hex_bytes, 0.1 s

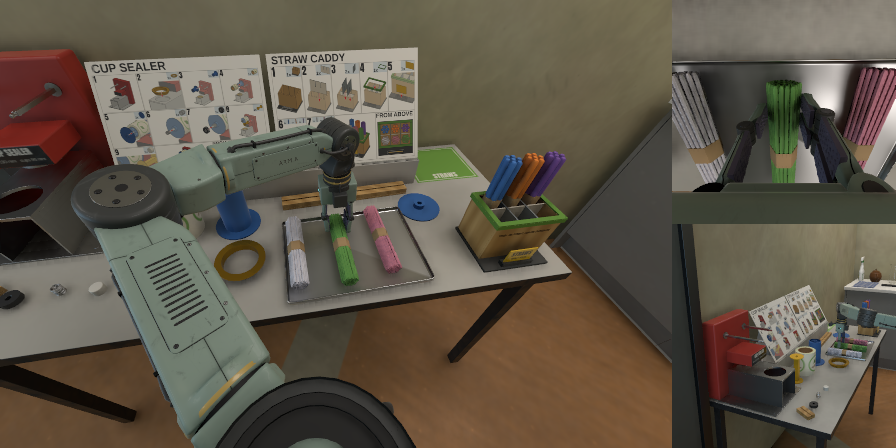R 3 514 502, 0 100 1, 98 -1 18, 40. Base. Camera 550, 0 72 70, 100 0 0

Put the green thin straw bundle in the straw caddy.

7EE83174D7DA83381CADD800800800
